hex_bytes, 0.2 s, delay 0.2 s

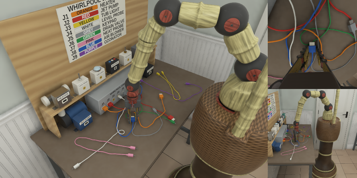R -12 910 803, 0 100 0, 100 0 4, 27. Base. Camera 1777, 0 64 77, 100 1 0

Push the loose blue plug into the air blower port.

7FC8067D5800800800FFF800800800
